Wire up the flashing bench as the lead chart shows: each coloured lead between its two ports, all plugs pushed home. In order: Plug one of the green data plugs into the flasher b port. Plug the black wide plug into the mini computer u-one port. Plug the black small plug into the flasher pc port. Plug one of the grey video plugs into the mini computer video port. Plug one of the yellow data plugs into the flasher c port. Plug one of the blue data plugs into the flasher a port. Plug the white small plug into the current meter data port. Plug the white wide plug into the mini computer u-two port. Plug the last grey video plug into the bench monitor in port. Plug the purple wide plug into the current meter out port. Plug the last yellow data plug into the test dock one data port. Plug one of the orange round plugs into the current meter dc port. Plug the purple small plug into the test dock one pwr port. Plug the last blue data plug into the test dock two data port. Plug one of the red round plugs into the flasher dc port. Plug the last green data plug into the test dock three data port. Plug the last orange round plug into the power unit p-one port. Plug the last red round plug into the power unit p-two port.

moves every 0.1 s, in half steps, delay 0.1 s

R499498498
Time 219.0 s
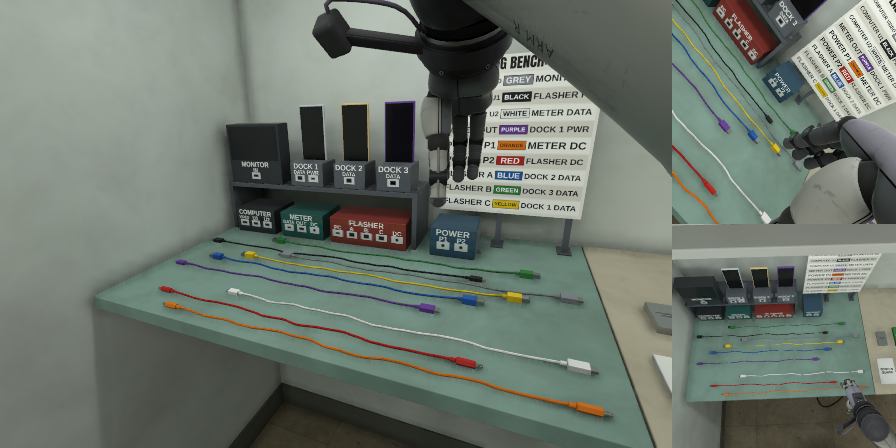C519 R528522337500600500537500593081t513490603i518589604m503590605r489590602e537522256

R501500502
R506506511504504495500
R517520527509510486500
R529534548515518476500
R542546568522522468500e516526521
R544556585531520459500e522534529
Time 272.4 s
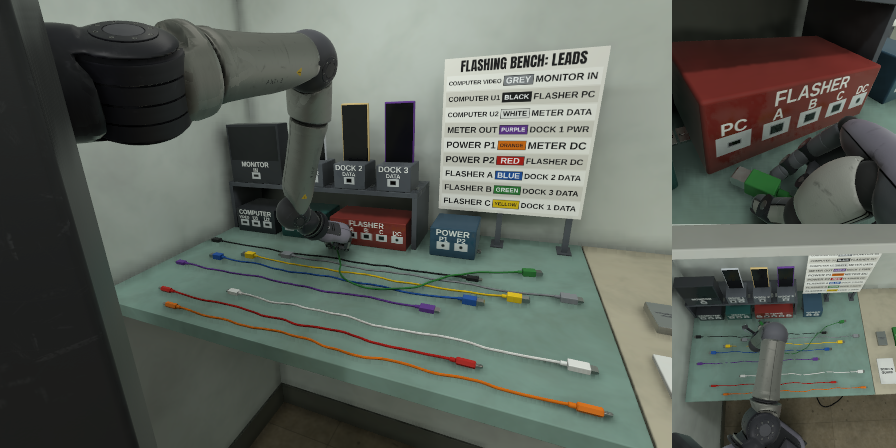C519 R500589465492578562599500513005t513527605i513553606m505537562r492534556e493489408

Rt500505499i501496499
Rt501512495i502487495m500500498r500500498
Rt501519492i503480492m500500497
Rt501515494i502485494r500500497
R499496498t500509497i501492497m500500497
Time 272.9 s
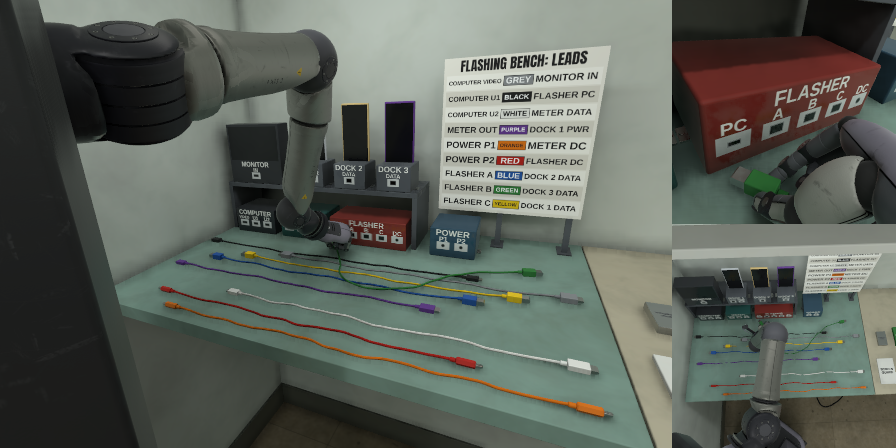C519 R500589465492578562599500513002t513529604i513551605m505537560r492534554e493489408

R499490498m500500497r500500498
R499484498r500500498
R499478498m500500497r500500498
R497474499
R499472498t501509497m500500498r500500498e513482486
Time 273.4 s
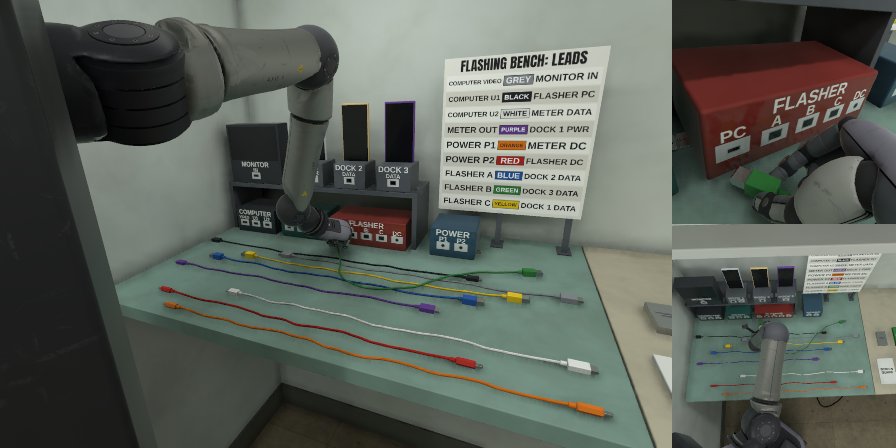C519 R500587465492578562599500513003t513529604i513552605m505537557r492534551e494487407

R499472498m500500498r500500498
R499476498
R497482499m500500498r500501498
hold
hold
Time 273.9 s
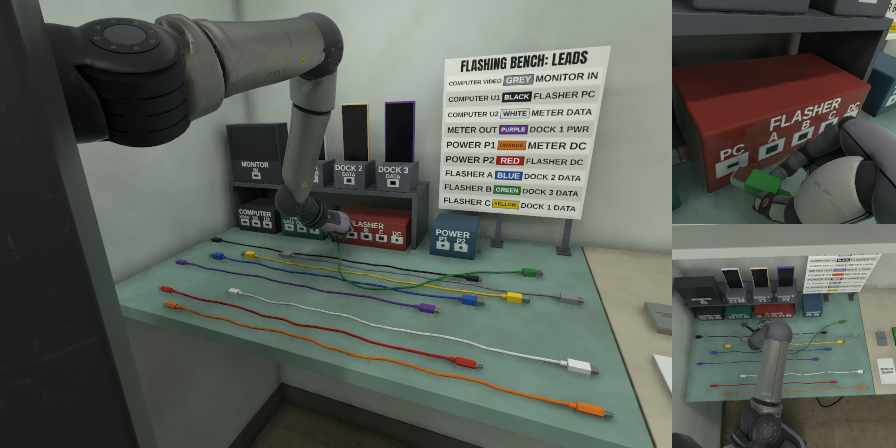C519 R500582465492578562599500513003t513529604i513552605m505537554r492535548e496484405

hold
Rm500501499r500501499
hold
R501496497500502500500
R503488489500508500500
R507478478500516500500
R511468465500526500500
R514462454500534500500
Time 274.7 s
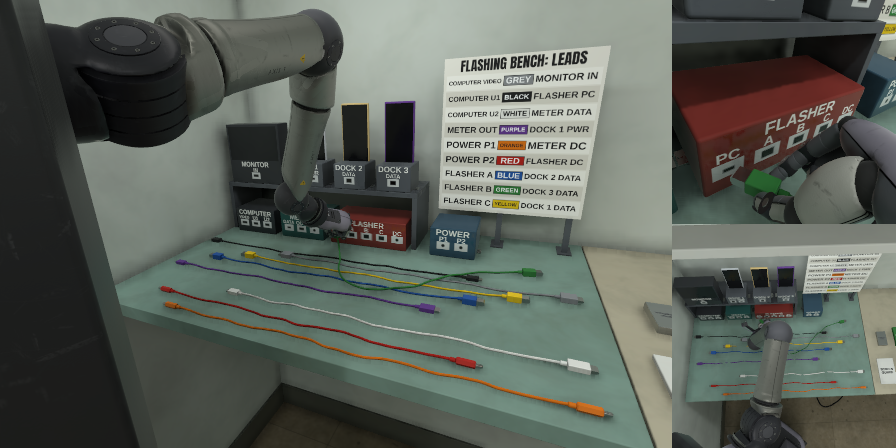C519 R500581464494578563600500509004t513529604i513552605m505538552r492536547e496482404

R517464446500540500500
R520470442500544500500t502511496i502489496
R521484441500544500500t502514496i502487496
R521498441499544498500t502516495i503485495
R523512449499544498500t502518494i503483494
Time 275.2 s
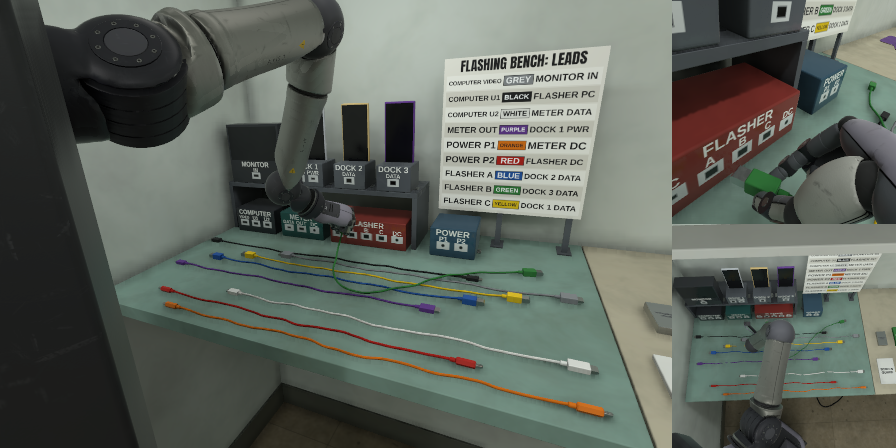C519 R505575454510578562599500483003t513529604i513551605m505538552r492536547e496477402

R524524460499540498500t501511496i502489496
R528530488500530500500t501508497i501491497
R525530509500520500500
R518520518i501491497
hold
